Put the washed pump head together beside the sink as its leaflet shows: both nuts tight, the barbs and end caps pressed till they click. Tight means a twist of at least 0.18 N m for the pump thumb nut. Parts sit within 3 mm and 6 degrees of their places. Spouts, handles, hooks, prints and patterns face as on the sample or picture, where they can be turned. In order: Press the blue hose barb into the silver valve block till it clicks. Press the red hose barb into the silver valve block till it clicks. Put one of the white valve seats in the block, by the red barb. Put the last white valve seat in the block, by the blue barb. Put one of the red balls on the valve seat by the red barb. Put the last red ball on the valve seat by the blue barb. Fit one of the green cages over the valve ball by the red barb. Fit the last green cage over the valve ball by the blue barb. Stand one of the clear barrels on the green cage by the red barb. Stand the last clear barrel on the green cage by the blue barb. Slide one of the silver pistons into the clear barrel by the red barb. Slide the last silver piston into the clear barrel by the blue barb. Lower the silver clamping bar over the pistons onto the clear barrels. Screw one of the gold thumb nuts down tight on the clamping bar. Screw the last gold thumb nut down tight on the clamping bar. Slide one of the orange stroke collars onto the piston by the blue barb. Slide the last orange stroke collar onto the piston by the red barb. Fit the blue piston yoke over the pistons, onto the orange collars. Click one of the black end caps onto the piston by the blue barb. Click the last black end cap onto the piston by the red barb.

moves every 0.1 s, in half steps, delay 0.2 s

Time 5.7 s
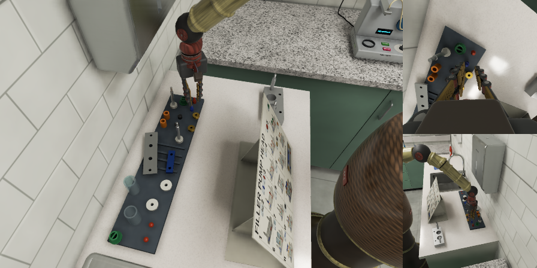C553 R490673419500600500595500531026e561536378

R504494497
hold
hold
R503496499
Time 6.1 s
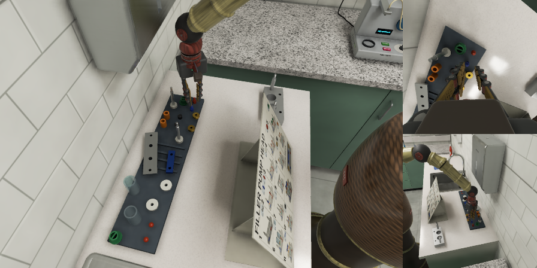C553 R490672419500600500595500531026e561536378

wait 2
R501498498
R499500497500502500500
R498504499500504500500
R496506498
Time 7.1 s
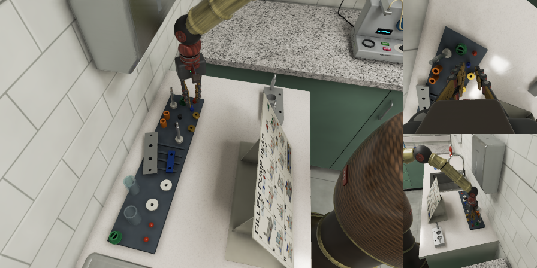C553 R489674419500600500596500528026e561538378

R501506498
R501508498500502500500
R500506500
R500506500
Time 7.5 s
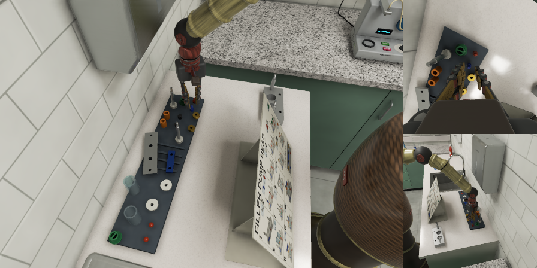C553 R489677418500600500596500527026e560540378

R501508498
R502508496500502500500
R502508496
R501506498
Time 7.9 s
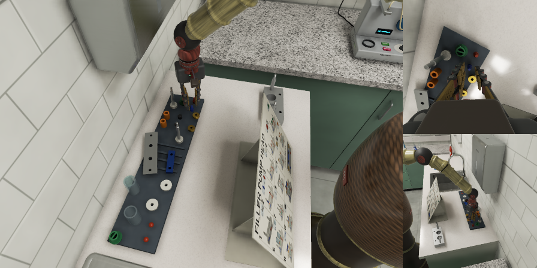C553 R488679419500600500596500527026e559541378

R501506498
R501506498
R503508499
R503508499
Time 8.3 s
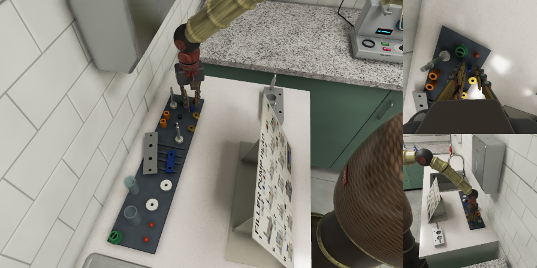C553 R488681418500600500597500526026e559543378

R503508499
R501508498
R503508499
R503506499
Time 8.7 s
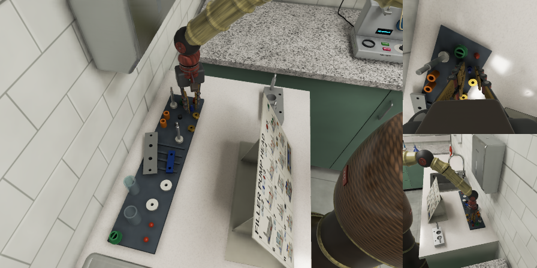C553 R488683418500600500597500526026e558544379

R503506499
R501506498
R503496499
hold
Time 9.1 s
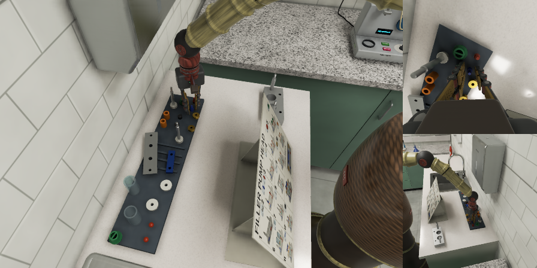C553 R488685419500600500597500526026e558546379

hold
hold
hold
hold
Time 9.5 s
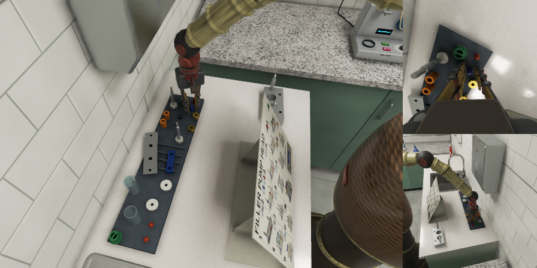C553 R488685419500600500597500526026e558546379

R502494496
R502492496500500500474
R501492498
hold
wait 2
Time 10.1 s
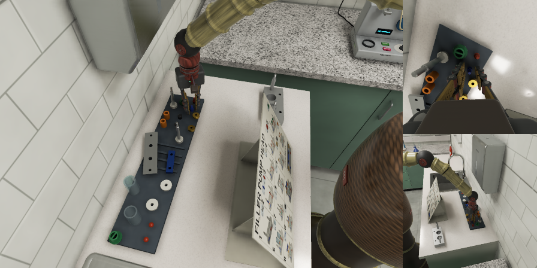C553 R488684418500600500597500526026e558545379

hold
hold
hold
hold
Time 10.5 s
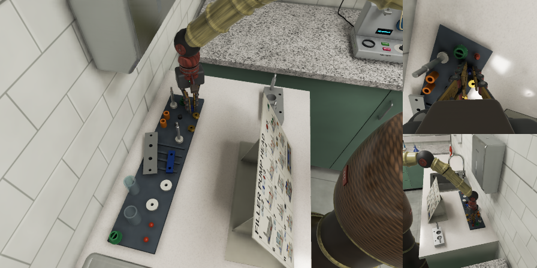C553 R488684419500600500597500526014e558546379

hold
hold
hold
hold
